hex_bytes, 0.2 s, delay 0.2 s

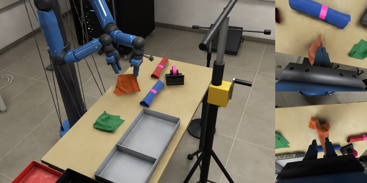R -185 993 1550, 25 97 -3, 35 -6 94, 28. L -71 1007 1514, -14 99 -2, -34 -7 -94, 2. Base. Camera 1165, -4 60 80, 100 6 0

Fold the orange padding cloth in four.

8547657C2882786820AB57F97F37A27FE877767FFF800800800
